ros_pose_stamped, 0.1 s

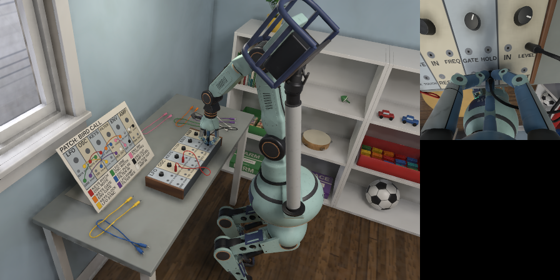R 267 -153 817, 1 -1 -100, -79 -62 0, 5, tips 0 -10 145, 9 5 146, -10 6 145. Base. Camera 166 1193 1787, 6 -81 -58, -99 -12 7
pose: {position: {x: 0.2673, y: -0.1528, z: 0.8171}, orientation: {x: 0.900, y: -0.437, z: 0.004, w: 0.002}}
gripper: {position: 0.0051}
thumb: {thumb_x: 0.0000, thumb_y: -0.0096, thumb_z: 0.1454}
index: {index_x: 0.0094, index_y: 0.0054, index_z: 0.1458}
middle: {middle_x: -0.0097, middle_y: 0.0056, middle_z: 0.1450}
base: {forward: 0.0000, left: 0.0000, turn_left: 0.000}

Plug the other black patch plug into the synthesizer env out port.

pose: {position: {x: 0.2668, y: -0.1518, z: 0.8153}, orientation: {x: 0.900, y: -0.437, z: 0.002, w: 0.001}}
gripper: {position: 0.0123}
thumb: {thumb_x: 0.0000, thumb_y: 0.0060, thumb_z: 0.1359}
index: {index_x: -0.0121, index_y: -0.0070, index_z: 0.1303}
middle: {middle_x: 0.0102, middle_y: -0.0058, middle_z: 0.1312}
